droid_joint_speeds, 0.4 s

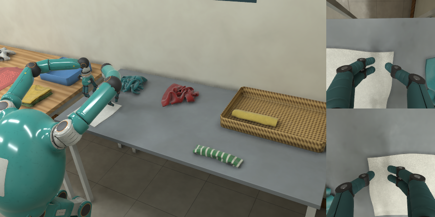R joints 139 48 -105 75 117 -78 -125, 600 -88 49, 0 1 -100, -100 7 0, 28, tips 0 -22 145, 12 23 146, -12 23 147. L joints 134 49 -97 73 -69 83 45, 613 107 50, 0 0 -100, 100 -7 0, 21, tips 0 18 143, 12 -20 145, -12 -20 145. Torso joints 332. Base. Camera -699 -1317 1153, 69 46 -56, 49 -86 -10

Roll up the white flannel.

[-0.10, 0.03, 0.00, 0.08, -0.07, 0.11, 0.04, 0.78, 0.000, -0.012, 0.002, 0.000, 0.003, 0.002, 0.000, 0.004, 0.002, -0.09, -0.01, -0.02, 0.03, -0.05, -0.10, 0.02, 0.78, 0.000, -0.004, -0.001, 0.000, 0.004, 0.000, 0.000, 0.002, 0.000, 0.000, 0.000, 0.000, 0.000]
